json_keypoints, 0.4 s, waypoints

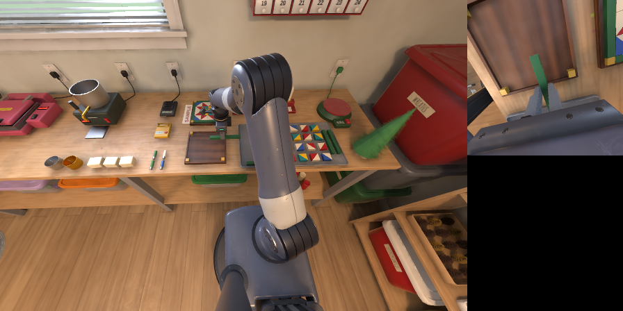R 530 182 73, 0 0 -100, 100 -1 0, 15. Base. Camera 11 151 687, 54 -3 -84, -5 -100 0
{"arm": {"points": [530.2, 182.1, 192.8, 512.4, 181.9, 72.8, 547.2, 181.7, 72.7]}, "base": [0.0, 0.0, 0.000]}

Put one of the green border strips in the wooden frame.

{"arm": {"points": [582.0, 267.9, 188.2, 566.3, 268.3, 68.2, 597.8, 268.1, 68.2]}, "base": [0.0, 0.0, 0.001]}
